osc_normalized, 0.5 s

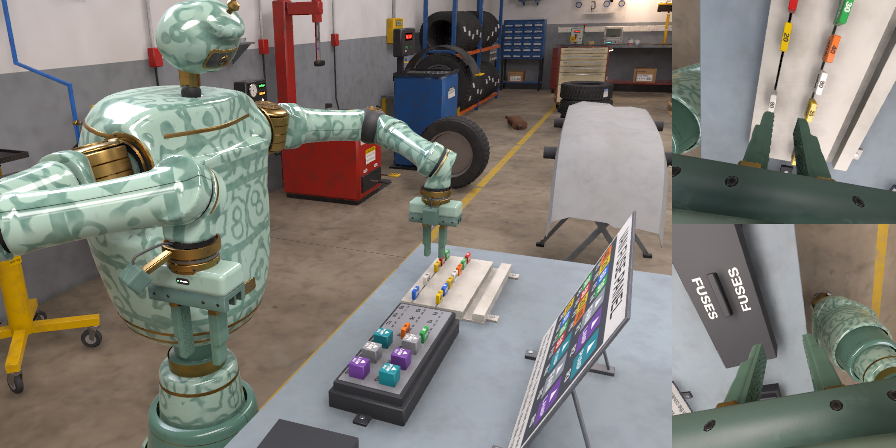R 355 -383 222, -1 0 -100, -100 -7 1, 40. L 432 347 104, 0 0 -100, 100 0 0, 22. Base. Camera 819 -911 618, -43 84 -32, 90 45 -3

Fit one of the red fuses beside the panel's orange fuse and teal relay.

[0.000, 0.000, 0.000, 0.000, 0.000, 0.000, 0.28, -0.090, 0.641, -0.114, 0.000, 0.000, 0.000, 0.59, 0.000, 0.000, 0.000]
